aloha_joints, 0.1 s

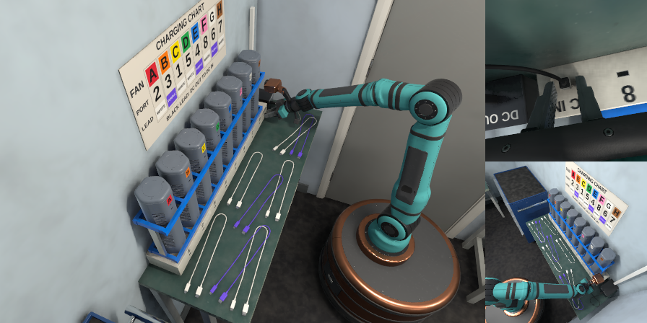R joints 19 7 117 75 22 -91, 802 -164 819, 79 12 -60, -15 99 0, 26. Camera 308 947 1833, 33 -57 -75, -87 -50 0
[0.324, 0.116, 2.048, 1.304, 0.383, -1.582, 0.23]

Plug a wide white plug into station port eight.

[0.335, 0.092, 2.059, 1.273, 0.411, -1.565, 0.23]
